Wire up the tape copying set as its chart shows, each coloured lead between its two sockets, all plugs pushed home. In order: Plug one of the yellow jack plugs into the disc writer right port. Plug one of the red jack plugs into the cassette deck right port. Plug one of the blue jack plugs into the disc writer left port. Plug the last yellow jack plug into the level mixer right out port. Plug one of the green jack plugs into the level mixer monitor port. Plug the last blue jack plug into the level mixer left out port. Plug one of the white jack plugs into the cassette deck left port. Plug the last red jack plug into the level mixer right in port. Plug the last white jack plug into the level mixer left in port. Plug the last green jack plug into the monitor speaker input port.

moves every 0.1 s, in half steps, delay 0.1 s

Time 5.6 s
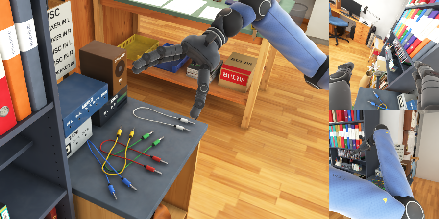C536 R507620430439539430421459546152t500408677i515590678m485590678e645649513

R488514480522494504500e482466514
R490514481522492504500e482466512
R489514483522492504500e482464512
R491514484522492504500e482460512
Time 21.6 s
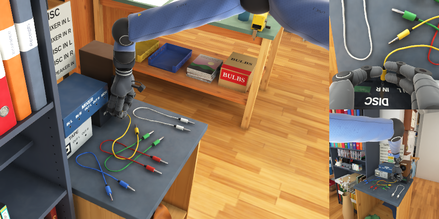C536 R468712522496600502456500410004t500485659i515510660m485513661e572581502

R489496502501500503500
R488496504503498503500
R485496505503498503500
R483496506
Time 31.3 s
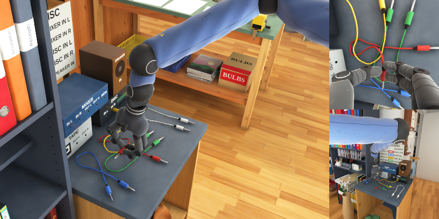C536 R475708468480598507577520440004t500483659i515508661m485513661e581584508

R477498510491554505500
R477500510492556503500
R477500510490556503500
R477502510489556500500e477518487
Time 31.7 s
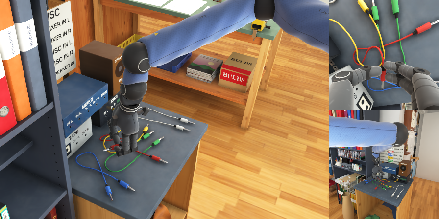C536 R470708470480598509549517415004t500483659i515508661m485513661e579588507

R477502510490554498500
R475500509490554498500
R477502510491554496500
R479506511491554494500
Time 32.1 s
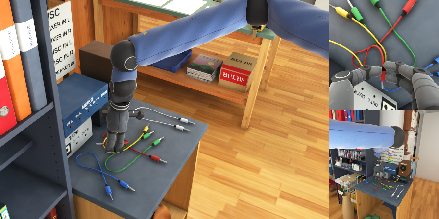C536 R464709474486599507503507400004t500483659i515508661m485513661e573593503

R479504509492550493500
R480504507493546491500e460510469
R480504507493538491500e453498467
R479504509496530494500e460486469
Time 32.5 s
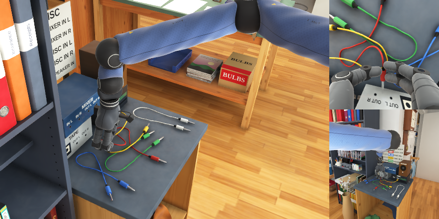C536 R459711476494600504466501406004t500483659i515508661m485513661e564594497

R479504511497520497500e463488473
R481500510499510497500e469490475
R485498505e476492484
Re487498489
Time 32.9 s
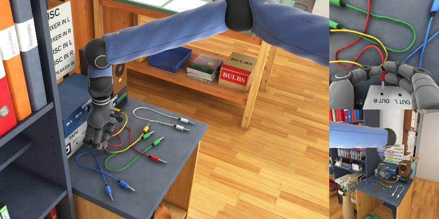C536 R455713478498600501455500411004t500483659i515508661m485513661e559592494

hold
R501496498499500502500
hold
hold
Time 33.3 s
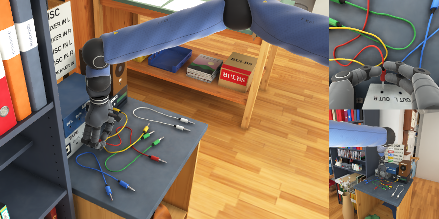C536 R454713479497600501454500411004t500483659i515508661m485513661e559591493

hold
hold
R499494497502500501500
R496492500503502503500
R493492502
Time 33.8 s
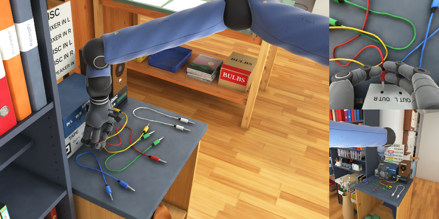C536 R454713479497600502454500411004t500483659i515508661m485513661e559590493

R492494503
R490496503
R491496501
R491496501
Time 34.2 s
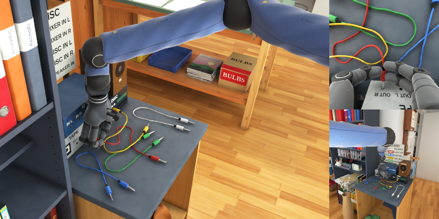C536 R452712480496600502454500411004t500483659i515508661m485513661e557591492

R490496503
R492496503
R492496503
R490496505
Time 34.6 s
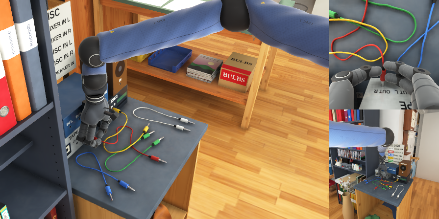C536 R450712481496600502454500411004t500483659i515508661m485513661e556591491

R488496504501500503500
R489498502
R490498505501500503500
R488496504t500506497i500495497m500496498
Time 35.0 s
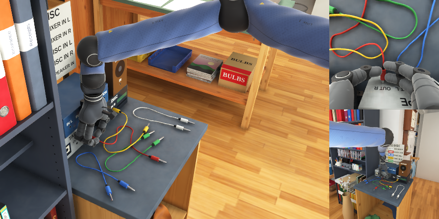C536 R448712482495600502454500411004t500483659i515507661m485512660e555591490

R488498504501500503500
R487498506503500503500
R487498506t500507496i500493496m500495497
R485498505501500503500
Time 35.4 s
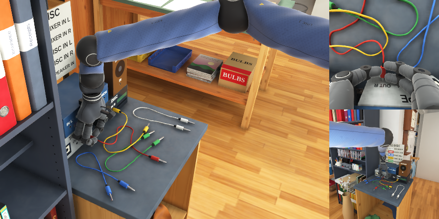C536 R446712483494600503454500411004t500483659i515508661m485512660e555591490

Rt500508496i500492496m500494497
hold
R495498502t500509495i500491496m500493497
hold
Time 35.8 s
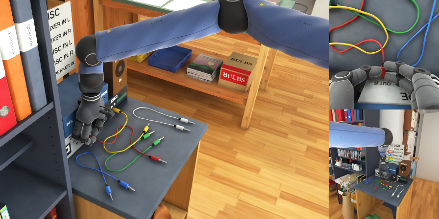C536 R445712483493600504454500411004t500483659i515508661m485512660e554592489

R496498500t500506497i500494497m500496498
R501498498t500501500i500499500m500499500
R501498496t500499500i500501500m500501500
R501498496t500497500i500503500m500503500
R501498496t500496500i500505500m500505500
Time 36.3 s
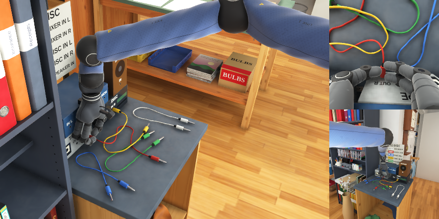C536 R445712483492600504454500411005t500482659i515508661m485512660e555591490

Rt500494500i500510500m500508500
Rt500497499i500512499m500508500
Rt500500499i500507499m500507500
R501496496t500502500
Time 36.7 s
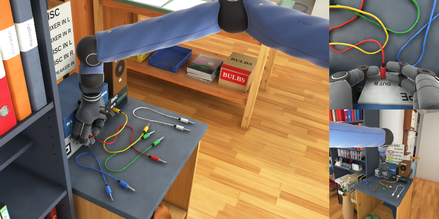C536 R445712483492600504454500411019t500477659i515519660m485519660e555592490

R504496495t500502500
R511498494i500499500
R516498493502498501500m500498500
R516498493501496503500m500497500
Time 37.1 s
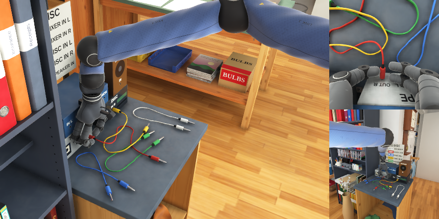C536 R447712482492600504454500411019t500479659i515519660m485522660e557591491

R514498492
R509498495
hold
R501498498t500502500i500498500m500498500
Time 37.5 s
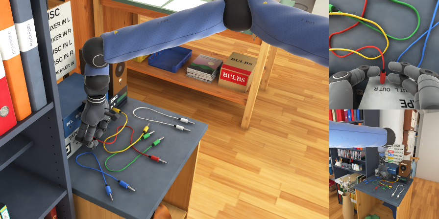C536 R449712482491600504455500411017t500479659i515519660m485519660e559591493

Rt500505500i500495500m500495500
hold
Rt500504500i500495500m500495500
Rt500503500i500495500m500495500
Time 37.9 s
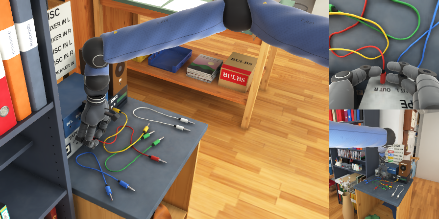C536 R449713482491600504455500411010t500483659i515515660m485516660e559591493

Rt500503500i500495500m500495500
Rt500499500i500495500m500501500
Rt500501499i500499500m500498499
Rt500508495i500495497m500493496
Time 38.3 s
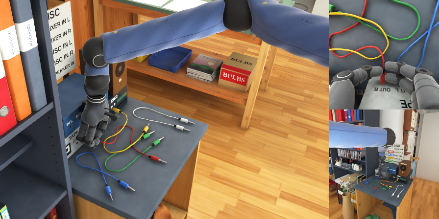C536 R449712482491600504455500411004t500485659i515509660m485513660e559591493

Rt500515490i500491493m500487493
Rt500514491i500491494
R501496498502500501500t500513492m500487494
Ri500493497
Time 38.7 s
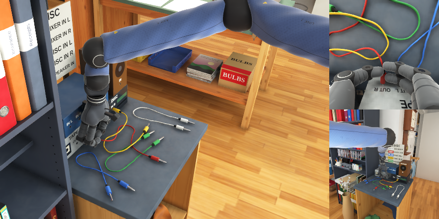C536 R449713482491600504455500410000t500488658i515505657m485513660e559591493

R501496498500500500500t500514491i500493496m500485493
Rt500514491i500492496
Rt500515490i500491495m500484492
hold
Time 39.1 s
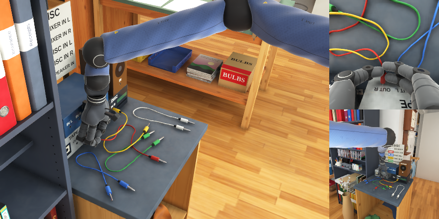C536 R449712482491600504456500410000t500488658i515504658m485513661e559591493

Rt500516489i500491494m500483491
hold
Rt500517488i500490494m500482490
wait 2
R498496499
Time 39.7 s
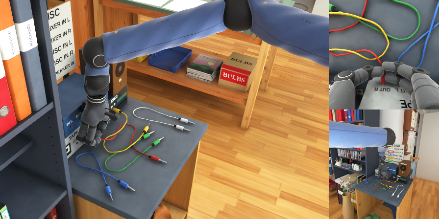C536 R449712482491600504456500410000t500488658i515504658m485513661e559591493

R494494500
R490492503
R485492505
R485494505t500518488i500490494m500481490
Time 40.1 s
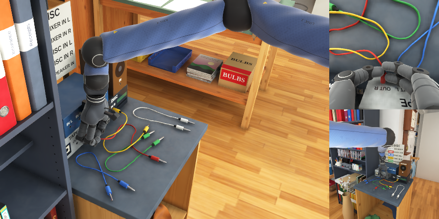C536 R448712482491600504456500410000t500488658i515504658m485513661e558592492

R485494505
hold
hold
R496496500t500518487i500489493
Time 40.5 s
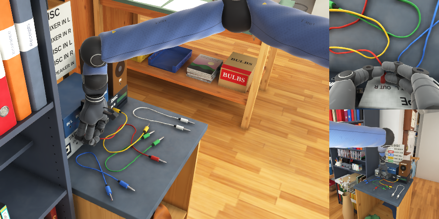C536 R447712482492600504456500410000t500489659i515504658m485513661e557592491

R501496496t500513490i500494495m500485492
R503498497t500501497i500505499m500496496
R505494493502500501500t500492501i500514502m500505499
R518476486504496506500t500490501i500515502m500507499
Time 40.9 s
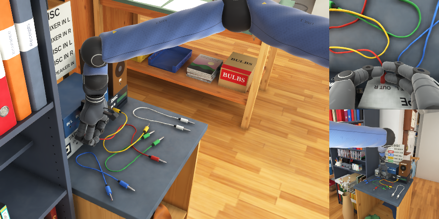C536 R447712482491599505456500410002t500486658i515509658m485513660e558591493

R535460477506488511500t500495500i500508502m500503500e547476540
R534464475508472512500t500495499i500506500m500505500e544474535
R524478471512456509500e532480523
R518488471510446506500t500498500i500503500e520484514
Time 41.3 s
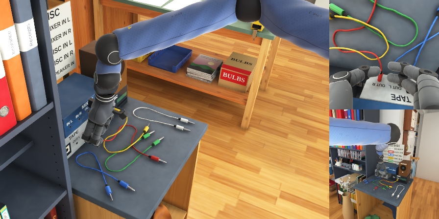C536 R453706478482598508471503404017t500479658i515519660m485519660e566586499

R515488472511444504500e524482516
R515490472512446503500e519484512
R517488472513444501500e514480508
R517488472513444501500e507478503
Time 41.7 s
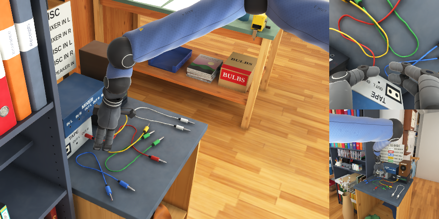C536 R456704472476597509513512402020t500478658i515520660m485521660e571581502

R518490471513444499500
R518492471511446498500
R516496470512446496500
R515496472513444494500
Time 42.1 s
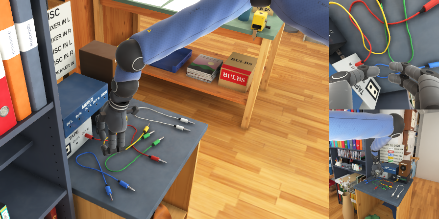C536 R460703465473596508557523421020t500478658i515520660m485521660e573575503

R516496470511444494500e492480493
R518496471511446494500e487478489
R518496471514446492500
R518498471513444494500
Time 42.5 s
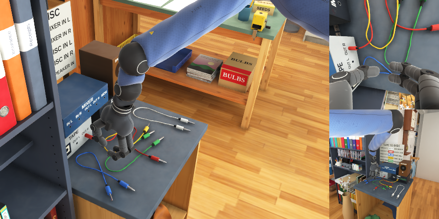C536 R464703459475597506586525455020t500478658i515520660m485521660e571569500

R517498468512444496500
R516500470513446494500
R516502470511446494500e491502494
R516504470507446492500e496518500
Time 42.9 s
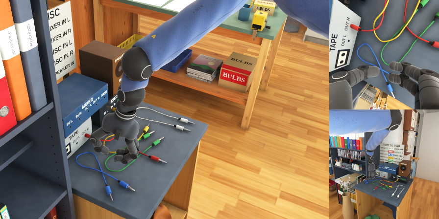C536 R467703453476597505597525493020t500478658i515520660m485521660e569566499

R517506472506446490500
R515506474506446490500
R514504471506444490500
R514506471503446488500
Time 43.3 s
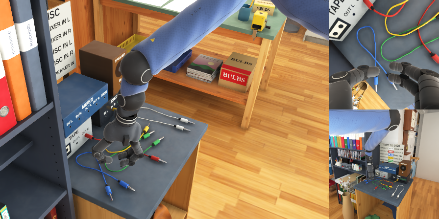C536 R471705446482598501590516540020t500478658i515520660m485521660e566565496

R514506475501448486500
R511506477499450487500e470490473
R511508477499452487500e470492473
R510510480499460487500e473516481
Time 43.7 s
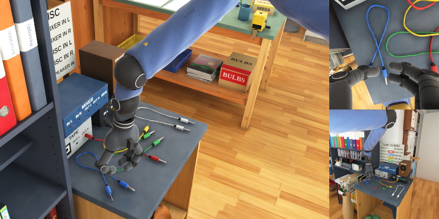C536 R474707442491600497572508569020t500478658i515520660m485521660e562563492

R508512484500468489500e480534490
R504518489500480494500e485532494
R503518493
R501510496501500498500
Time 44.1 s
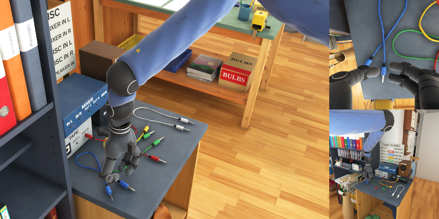C536 R475712439499600496557504582020t500478658i515520660m485521660e557568489

hold
R501496496500500500500
hold
R503498499
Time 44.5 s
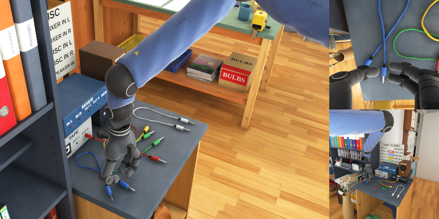C536 R475712439499600496557504582020t500478658i515520660m485521660e557568489

hold
hold
hold
R505512498497500503500
R511526500494498504500
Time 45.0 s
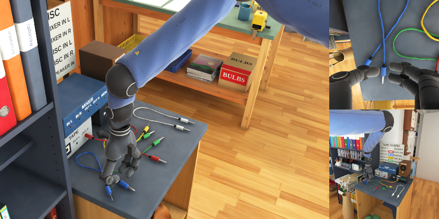C536 R475713439499600495557505582020t500478658i515520660m485521660e558569490

R508528501
R503522499497500501500
R501512496
R501502496
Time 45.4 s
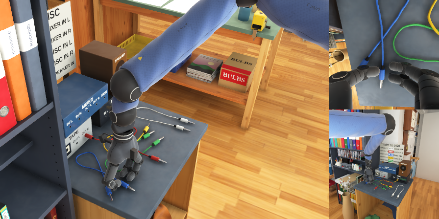C536 R477719439498600492556508583020t500478658i515520660m485521660e558573492

hold
Rt500505500i500497501m500496500
Rt500506500i500496501m500495500
Rt500502500i500496501
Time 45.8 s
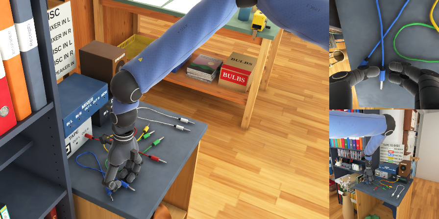C536 R477719439497600492556508583016t500480659i515519660m485519660e559573492

Rt500498500i500496500m500495500
Ri500495500m500495500
Rm500495500
Ri500496501m500501500
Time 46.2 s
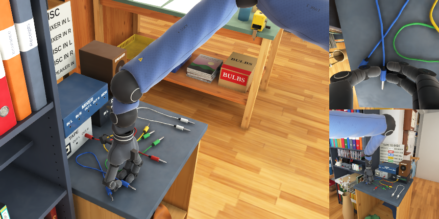C536 R477719439497600492556508583011t500480659i515514659m485513660e559573492

Ri500496501
Ri500496500
Rt500501500i500501500m500499500
Rt500508496i500496497m500493497
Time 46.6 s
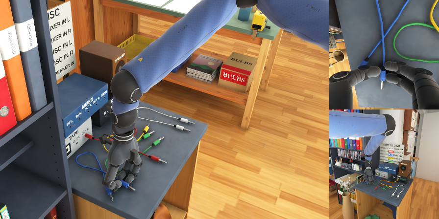C536 R477719439497600492556508583010t500480659i515509660m485515660e559573492

Rt500515492i500491494m500488494
Rt500519489i500486492m500485492
hold
Rm500485492
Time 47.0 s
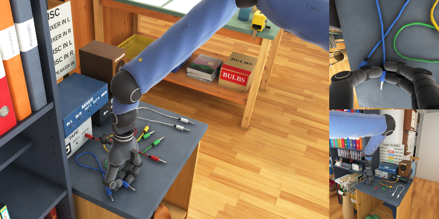C536 R477719439498600492556508583004t500484657i515509659m485512659e559573492

Rt500517490i500486492
hold
Ri500485492m500485492
hold
hold
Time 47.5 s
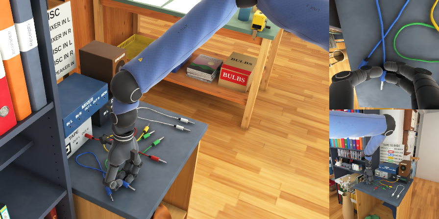C536 R477719439497600492556508583003t500485657i515509659m485512660e559573492

hold
R500476500501504503500
R500458504502510505500
R503462514502524511500
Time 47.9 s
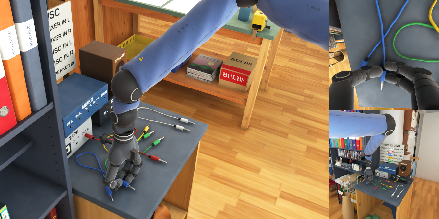C536 R477717439497600492557508582003t500485658i515509660m485512660e560572493

R501476524503536519500
R501486530505544521500t500518489i500485491m500484491
R501488530505546519500
R500488532503550519500e534508524
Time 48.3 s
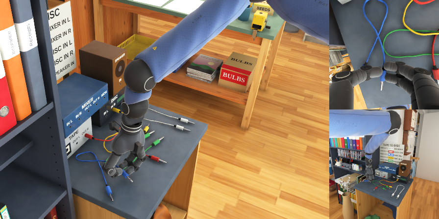C536 R476711446482598498577515562003t500485658i515508659m485512660e571572501

R499486534502552518500e534512524
R501486537498552516500e534518524
R500488539496552516500
R499490540494554515500
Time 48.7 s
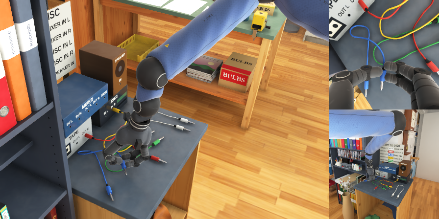C536 R476709453471596506591525532003t500485658i515508659m485512660e577574505

R499490540492556514500
R500492545491556512500
R496492543488556508500e517516511
R497494546486556508500e515516510
